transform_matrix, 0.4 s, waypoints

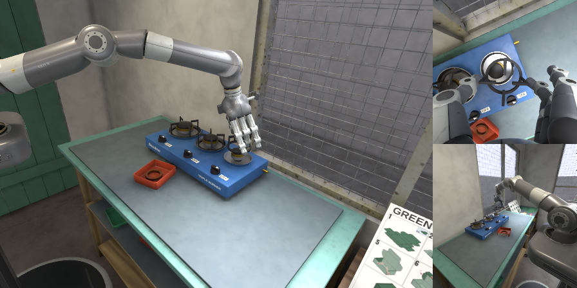R 816 -317 1072, 23 -8 -97, -30 -95 1, 93, tips 0 -61 176, 30 95 177, 0 55 178, -30 103 173. Base. Camera 193 -949 1515, 55 68 -48, 79 -61 5
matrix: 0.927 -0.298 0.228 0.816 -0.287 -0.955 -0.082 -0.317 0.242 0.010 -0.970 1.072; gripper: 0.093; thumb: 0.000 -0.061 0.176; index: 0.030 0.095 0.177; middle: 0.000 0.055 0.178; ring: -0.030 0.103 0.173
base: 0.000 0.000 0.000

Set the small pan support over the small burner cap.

matrix: 0.927 -0.296 0.232 0.834 -0.285 -0.955 -0.079 -0.296 0.245 0.008 -0.970 1.057; gripper: 0.078; thumb: 0.000 -0.046 0.176; index: 0.030 0.094 0.177; middle: 0.000 0.034 0.176; ring: -0.030 0.108 0.169
